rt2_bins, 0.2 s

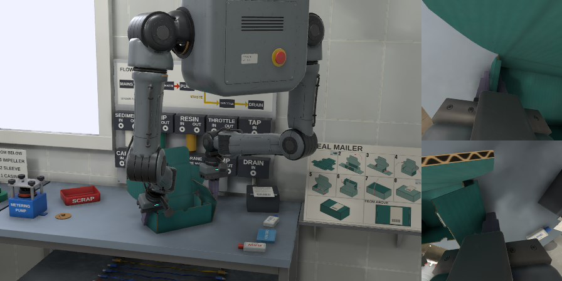R 379 -154 83, 0 0 -100, -3 -100 0, 0. L 429 91 22, 51 -1 -86, -2 -100 0, 14. Base. Camera -1215 853 731, 83 -51 -23, -53 -85 1

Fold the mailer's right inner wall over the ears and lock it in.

0 135 132 138 128 128 128 255 128 128 128 128 128 128 228 128 128 128
